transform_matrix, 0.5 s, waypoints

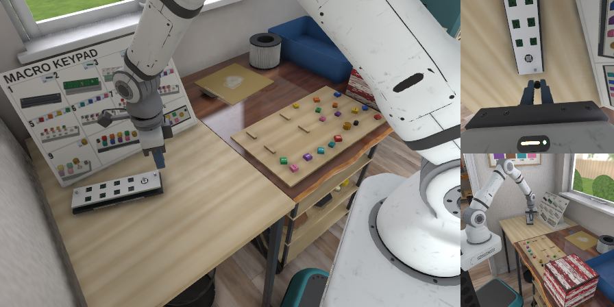R 617 23 69, 1 0 -100, 70 -71 0, 13. Base. Camera 202 366 577, 37 -61 -70, -87 -49 -4
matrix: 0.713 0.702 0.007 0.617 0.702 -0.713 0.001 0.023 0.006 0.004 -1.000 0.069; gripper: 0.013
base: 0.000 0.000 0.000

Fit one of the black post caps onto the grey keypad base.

matrix: 0.705 0.709 0.013 0.630 0.709 -0.705 -0.001 0.041 0.009 0.010 -1.000 0.057; gripper: 0.000
